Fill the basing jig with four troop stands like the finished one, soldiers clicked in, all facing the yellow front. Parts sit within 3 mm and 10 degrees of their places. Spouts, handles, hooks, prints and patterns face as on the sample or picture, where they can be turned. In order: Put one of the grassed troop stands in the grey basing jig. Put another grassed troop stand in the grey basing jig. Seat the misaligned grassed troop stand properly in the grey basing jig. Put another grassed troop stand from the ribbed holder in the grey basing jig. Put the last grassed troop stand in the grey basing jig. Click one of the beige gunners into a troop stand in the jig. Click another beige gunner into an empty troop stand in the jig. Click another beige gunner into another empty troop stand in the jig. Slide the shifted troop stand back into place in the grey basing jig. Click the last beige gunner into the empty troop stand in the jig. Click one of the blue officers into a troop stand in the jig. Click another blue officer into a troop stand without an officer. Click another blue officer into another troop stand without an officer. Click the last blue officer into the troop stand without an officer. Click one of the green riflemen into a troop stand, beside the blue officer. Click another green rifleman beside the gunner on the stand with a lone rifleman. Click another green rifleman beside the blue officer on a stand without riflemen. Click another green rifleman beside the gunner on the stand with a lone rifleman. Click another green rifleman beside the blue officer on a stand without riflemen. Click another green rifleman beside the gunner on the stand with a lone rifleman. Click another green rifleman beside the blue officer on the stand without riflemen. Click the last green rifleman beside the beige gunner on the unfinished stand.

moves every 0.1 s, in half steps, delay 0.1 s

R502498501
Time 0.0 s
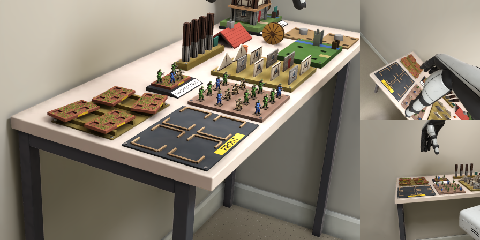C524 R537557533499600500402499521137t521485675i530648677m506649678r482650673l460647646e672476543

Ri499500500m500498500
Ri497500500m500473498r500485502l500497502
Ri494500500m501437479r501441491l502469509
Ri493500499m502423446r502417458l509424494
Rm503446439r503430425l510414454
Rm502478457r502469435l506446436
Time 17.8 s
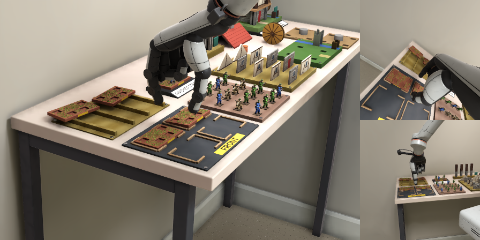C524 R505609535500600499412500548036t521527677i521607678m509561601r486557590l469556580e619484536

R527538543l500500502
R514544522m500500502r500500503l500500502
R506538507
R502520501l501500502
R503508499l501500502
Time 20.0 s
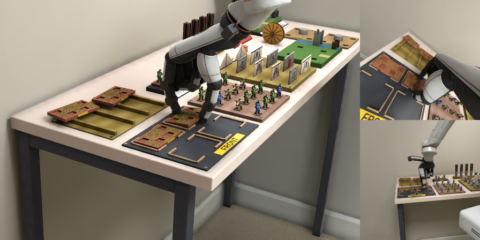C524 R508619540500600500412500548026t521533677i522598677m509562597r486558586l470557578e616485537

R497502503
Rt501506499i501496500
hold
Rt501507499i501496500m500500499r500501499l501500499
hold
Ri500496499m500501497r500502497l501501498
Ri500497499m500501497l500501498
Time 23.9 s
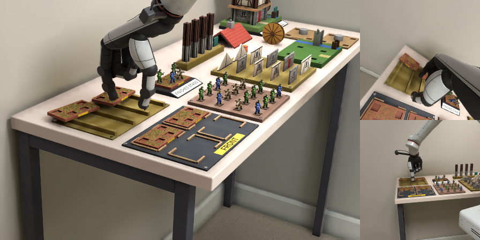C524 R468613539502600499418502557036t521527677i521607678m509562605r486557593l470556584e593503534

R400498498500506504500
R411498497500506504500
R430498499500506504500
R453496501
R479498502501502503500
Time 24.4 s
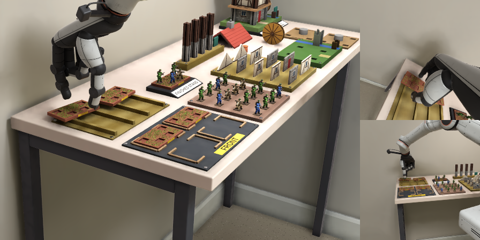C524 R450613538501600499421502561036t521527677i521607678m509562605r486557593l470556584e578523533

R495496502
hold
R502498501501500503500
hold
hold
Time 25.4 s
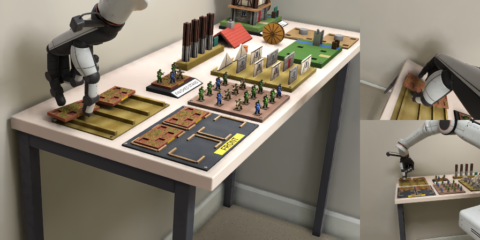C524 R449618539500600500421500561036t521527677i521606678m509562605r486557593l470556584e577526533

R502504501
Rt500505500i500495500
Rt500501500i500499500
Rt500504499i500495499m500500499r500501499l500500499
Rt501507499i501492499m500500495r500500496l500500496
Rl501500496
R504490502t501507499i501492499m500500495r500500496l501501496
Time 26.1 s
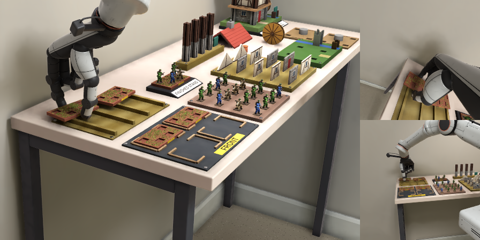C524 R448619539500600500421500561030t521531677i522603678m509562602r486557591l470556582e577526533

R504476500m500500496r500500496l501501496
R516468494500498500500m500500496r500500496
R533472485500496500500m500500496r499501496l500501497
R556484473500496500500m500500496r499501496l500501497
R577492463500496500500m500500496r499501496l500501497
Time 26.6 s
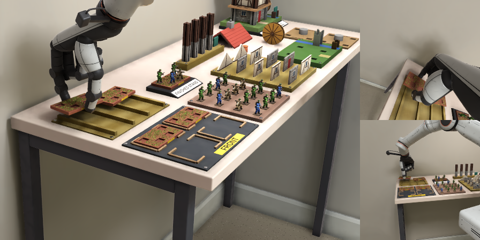C524 R453614536500600500420500560030t522531677i522602678m509562595r486557585l470558576e583516531

R588496457500494500500m500500496r500501497l500501497
R591496456499494497500
R594498457499494497500m500501497r500502498l500501498
R590498458499494497500
R593498455499494497500
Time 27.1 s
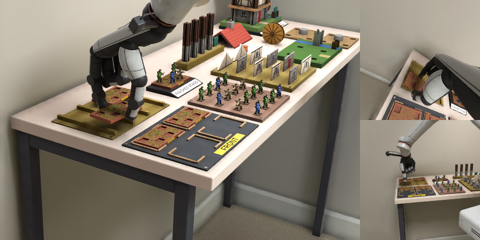C524 R480613522499600500416499555030t522531677i522602678m509563589r486559580l469559572e598498528

R593496455501494498500m500501500r499502499
R591498456499494497500
R592498454499494497500
R583500459499494497500
R573504465499494497500
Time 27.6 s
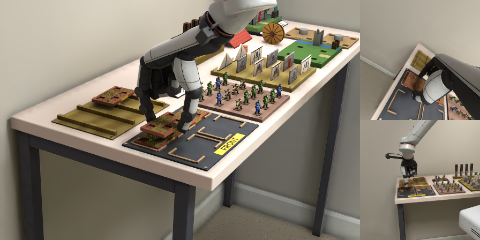C524 R502613511499600500414499550031t522531677i522602678m509564589r485561579l469559572e614488526

R553514476500496496500
R531522486
R513522495
R504512502
R501502503
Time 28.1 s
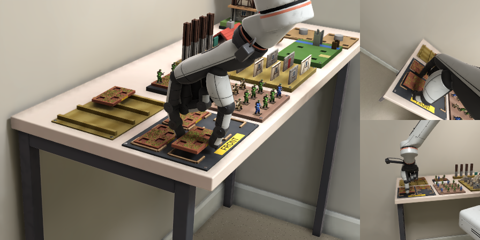C524 R512618505500600500412500548031t522531677i522602678m509564589r485561579l469559572e616487524

hold
hold
hold
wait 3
R500502500
R500504500
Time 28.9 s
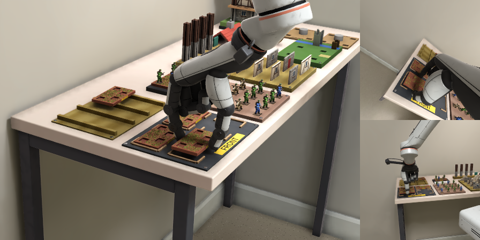C524 R512618505501600500413501548031t522531677i522602678m509564589r485561579l469559572e616487524

R500506500
R502504501t500506499i500494499
Rt500502500i500498500
Rt500499500i500501500
Rt500499500i500502500
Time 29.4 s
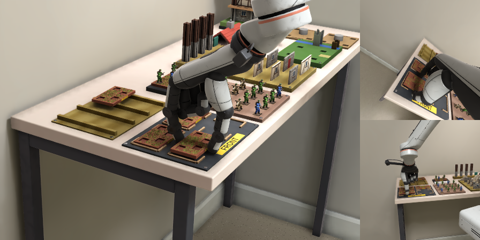C524 R511619505500600500412500548032t522530677i522602678m509564589r485561579l469559572e615488524

Rt500498500i500503500
Rt500498500i500503500
Ri500504500
Ri500504500
hold
Ri500503501r501500500l499500500
R502496501i500503501
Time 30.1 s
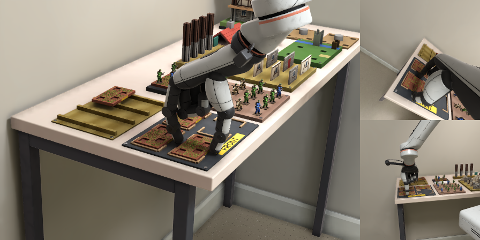C524 R512619505500600500412500548036t521527677i522605678m509564589r486561579l468559572e615488524

R501484503
R496470509
R482464525i500499500m500498507r499500504l501500502
R467470542500498500500m500499508r499498505l502497507
R454486562i500498500m500500508r500497510l502497509
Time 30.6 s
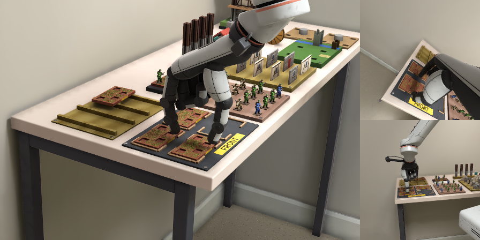C524 R508613510501600500412501548037t522527677i522607679m509562595r486560583l468558575e616486527

R443494577499498502500m500500508r500499506l501499505
R438498582499498502500m500499507r500500505l500500502
R437498584499496502500m500499506r500500503l500500502
R435498585r500500503
R437496584501498503500r500500503l501500502
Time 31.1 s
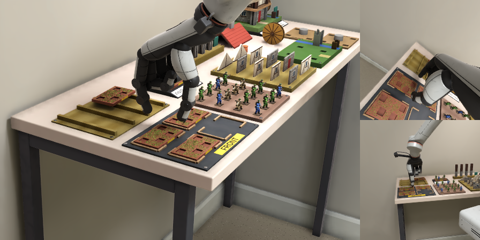C524 R491613532501600499411501545036t522527677i522606679m509562605r486558591l469556582e607491534

R437496585501498503500r500499502l501500502
R438498582501498503500
R438498582501498503500r500499501l500499501
R439496580501498503500l501499501
R448496571501498503500
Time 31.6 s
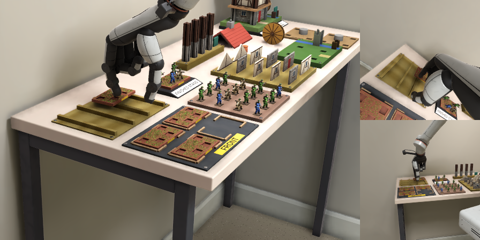C524 R475613552501600499410502543036t522527677i522606679m509562605r486557594l469556584e596500543

R461498552
R478498529
R492498512
R500498504501500503500
hold
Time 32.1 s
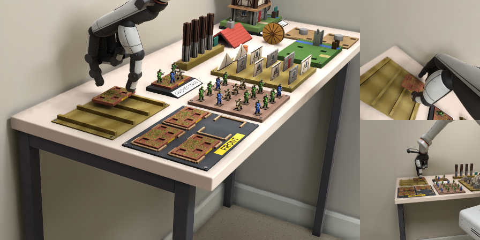C524 R467613562501600500410501543036t522527677i522606679m509562605r486557594l470555584e592503546

hold
hold
R501512498
R498526499
R500528500
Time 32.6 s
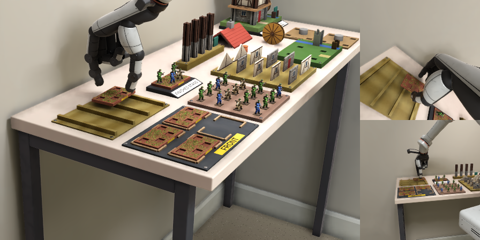C524 R467615562500600500409500543036t522527677i522606679m509562605r486557594l470555584e591505546

R502516501t500503500i500495499
R502508501t500506500i500493499
R502504501
R502500501t500501500i499500500
Rt500504499i500496499m500500499r500500498l500500499
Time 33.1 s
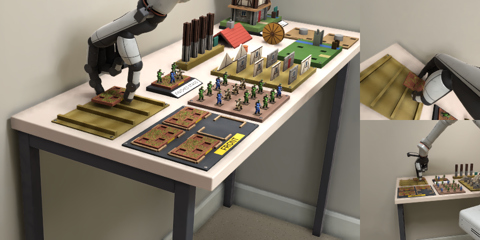C524 R467619562500600500409500543031t521530677i522603678m509562605r486557594l470555584e590506546

Rt500507499i500493499m500500495r500500496l500500496
Rr500500496l501500496
R504496502t500508499i500493499m500500495r500500496l501501496
R504484500i501493499m500500496r500500496l501501496
R508470497m500500496r500500496
R526468486m500500496r500501496l500501497
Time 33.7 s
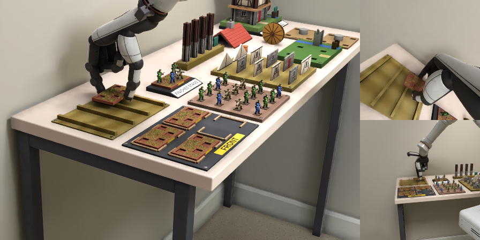C524 R468615561500600500410500543030t521531677i522602678m509562596r486557586l470557577e591504546

R550478477500502500500m500500496r500501496l500501497
R573488465m500500496r499501496l500501497
R590496453500504500500m500500496r499501496l500501497
R596498449
R598500450499502497500m500502497r500502498l500501498
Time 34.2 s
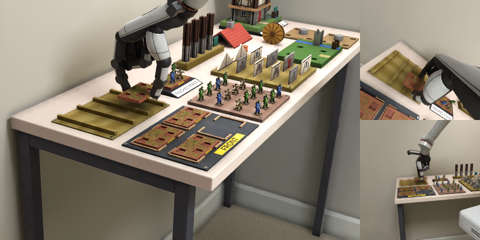C524 R490613550499600500411499545030t521531677i522602678m509562591r486558581l469558573e605491541

R599498451499502497500
R599500451500504496500
R600500449r499502499
R598500448499502497500
R589502455499502497500
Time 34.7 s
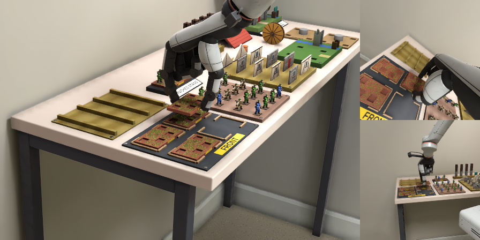C524 R516613536499600500412499547031t521531677i522602678m509564589r485561580l469559572e623482537

R578508463499502497500
R556520475
R527526488
R511522496500500496500
R504510500
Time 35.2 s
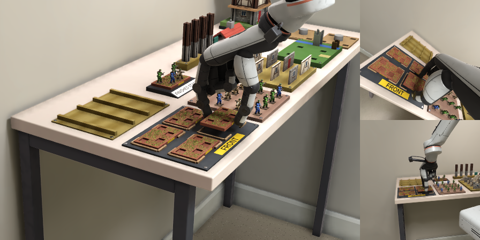C524 R526618531500600500412500548031t521531677i522602678m509564589r485561580l469559572e628480535

hold
hold
hold
hold
hold
R499504502500502500500
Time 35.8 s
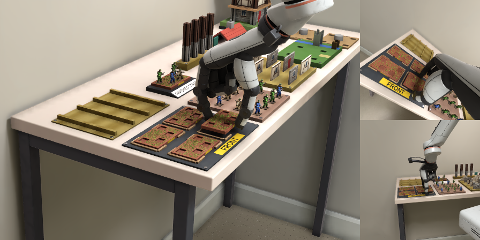C524 R526618531501600500412500548031t521531677i522602678m509564589r485561580l469559572e628480535

R499506502500504500500
R502506501
R502504501t501506499i501494499
Rt500502500i500498500
Rt500499500i500501500
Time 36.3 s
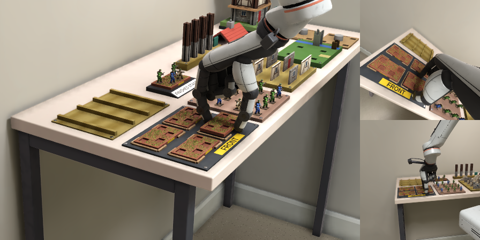C524 R525619531501600500413500550031t521530677i522602678m509564589r485561580l469559572e626481534

Rt500499500i500502500
Rt500498500i500503500
Rt500498500i500503500
Ri500504500
hold
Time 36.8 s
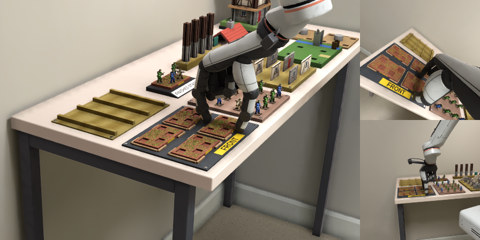C524 R525619531501600500413500549036t521528677i522605678m509564589r485561580l469559572e626481534

Rt500499500i500503500
Rr501500500l499500500
R502496501
R502482501
R501466503t500504500i499499501m500498517r500496514l502496513
R501448503499502502500t500510500i499493501
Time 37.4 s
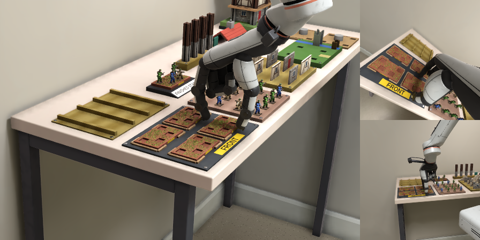C524 R525616531500600500413500549036t521527677i521607678m509562593r487559583l468557575e629480535

R504440506500506500500t500513500i500488500
R508456512500514500500t500512500i500486500
R509478519500524500500t500512500i501485500
R511494525500530500500t500501499i500497499
R512500527503534499500t501506498i501493498m500500498r500501498l501501498
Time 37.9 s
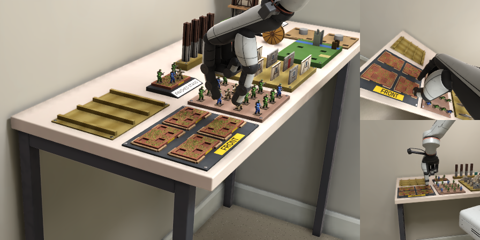C524 R527607536499600500425500566011t521544676i522590678m509562606r486557593l470555585e635478536

R515500529503536499500t500502500i500496500m499500500r499500500l501500500
R513500528502534501500t500502501i500497501
R513500530502534501500t500501501i500498501m500500501l500500501
R513500530503534499500t500503499i500496499m501500500
R513500528503534499500t500507498i501492498m500500496r500501497l500501497
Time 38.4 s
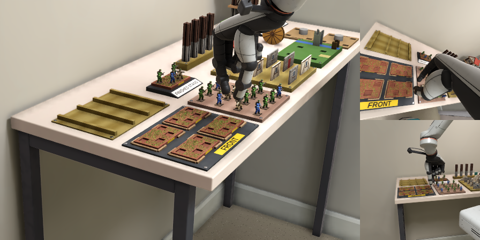C524 R531607543499600501448499585005t522547677i522585678m509562606r485557593l470555585e632479535

R513498528503534499500t500501500i499500500m499500500r500500501l501500500
R513498528503534499500i500503501m500500501l500500501
R513500530503536499500r500500502
R511500529502536501500i500501500
R512500527502532501500
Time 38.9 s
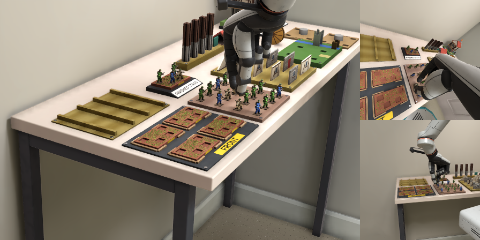C524 R534607551499600502479498598003t521549677i523584678m509562605r486557594l469556585e626481535

R511504525503528499500
R509506519503522499500
R506506511500512500500
R505504504500506500500
hold
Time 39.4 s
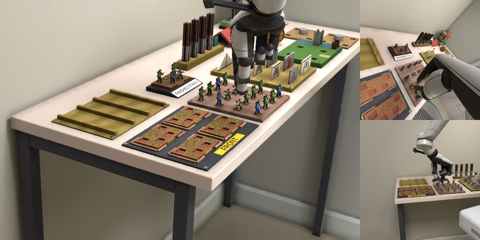C524 R536608555500600503497497600003t521549677i522584678m509562605r486557594l469556585e623482535

hold
hold
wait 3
R501510503
R502520501
R502528501
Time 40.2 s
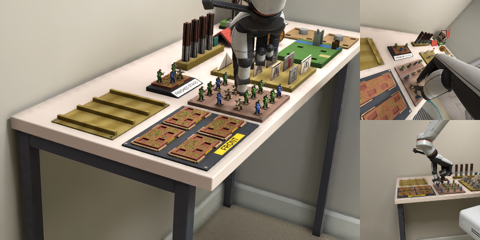C524 R536611555500600503497497600003t521549677i522584678m509562605r486557594l469556585e621483534

R502530501
R502524501
R502516501t500503500i500498500
R502508501t500505500i500496500
R504504502t500505500i500496500
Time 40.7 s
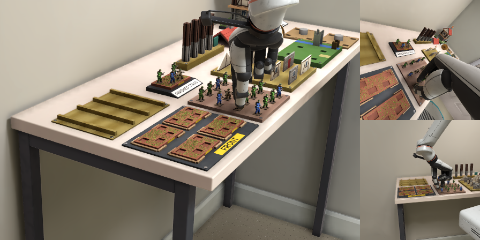C524 R535617555500600503497497600001t522550677i523583678m509562605r486557594l469556585e617485534

Rt500505500i501495500
R502500501t500502499i500498499m500500499r500500499l501500499
Rt500503498i501497498m500500496r500501496l501500497
Rm500499495r500500496l501500496
Rt500504499i501496499m500500495r500500496l501500496
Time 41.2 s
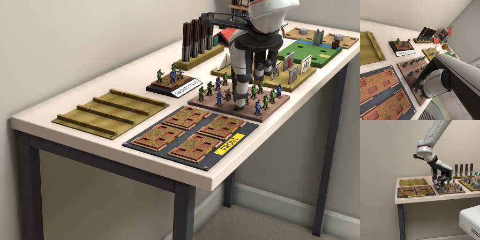C524 R535617555500600503497497600000t522552676i523581678m509562603r486557591l470556583e617485534

Rm500500496r500501496l500501497
R502490501
R502478501
R498460499m500500498r500501499l501500499
R494444495
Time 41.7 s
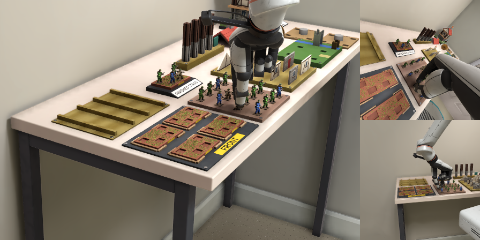C524 R535613555500600503497497600000t522555676i524578677m509562598r486558587l469557579e620484534

R482448481r500500499
R465470462l500500499
R461490460t500501501i500499501m499500509r500498507l500499506
R477498478t500502501
R497500497i500498501
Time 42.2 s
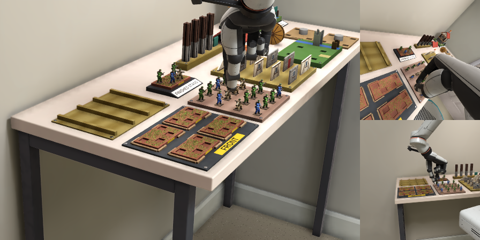C524 R528605547500600503497497600000t522556676i524577678m509561602r486557590l470556582e618485532

Rt499500500i500499500
R502498501500500500500t500504499i500496499m500500498r500501499l501500499
Rm501500495r500501496l501500496
Rr500500496
Rm500500495r500500496l500500496
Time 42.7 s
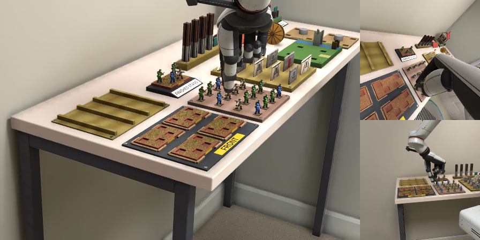C524 R528605547500600503497497600000t521558677i523576678m509562601r486557590l470556581e618485532

Rm500500496r500501497l500501497
hold
Rr499501498
R505498504
R514498513t500499499i500501499m500500502r500500502l501500502
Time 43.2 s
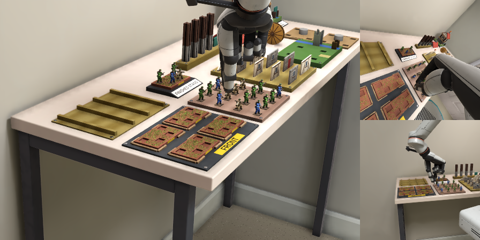C524 R528605547500600503497497600000t521558677i523576678m509562597r486558586l470557578e618485532

R524502524t500494500i499506500m500500503r500498504l501498504
R533510533t500491500i499509500m500500503r500498505l501498504
R534516536499498502500m500500503r500500503l500499503
R524512524m500500503r500500503l500500502
R511504509m500500503r500501502l500501502
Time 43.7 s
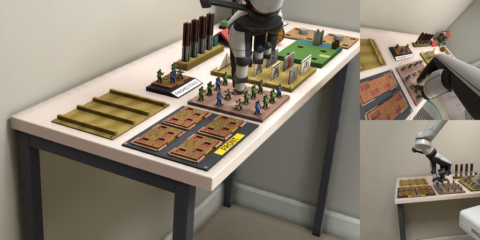C524 R535608555499600503496497600003t521549676i522584678m509562602r486557592l470555583e623482535

R504500502m500500503
hold
hold
hold
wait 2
R502510501
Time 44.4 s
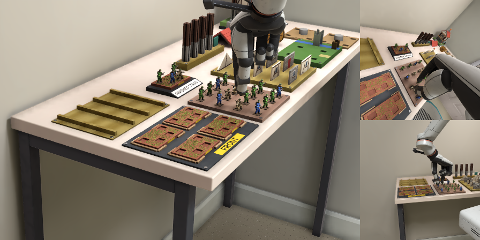C524 R535608555500600503496497600004t521549676i522585678m509562605r486557594l470556585e623482535

R500522500
R500530500
R502530501
R504524502
R504516502t500502500i500498500
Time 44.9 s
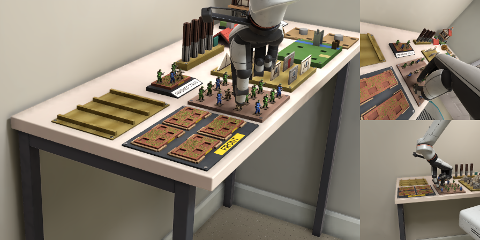C524 R535616555500600503496497600004t521549676i522585678m509562605r486557594l470556585e618484534

R502508501t500505500i500495500
R502504501
Rt500504500i501495500
Rt500501499i500498499
Rt500504498i501495498m500500497r500500497l501500497
